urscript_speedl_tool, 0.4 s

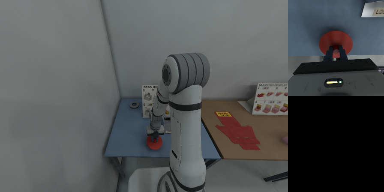R 75 675 334, 1 98 -20, 100 0 6, 20. Base. Camera 728, 0 63 78, 100 0 0

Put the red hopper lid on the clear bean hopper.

speedl(in_tool([-0.037, 0.033, -0.272, 0.00, 0.00, 0.00]), a=5)
rq_move(253)
set_base([0.000, 0.000, 0.000])
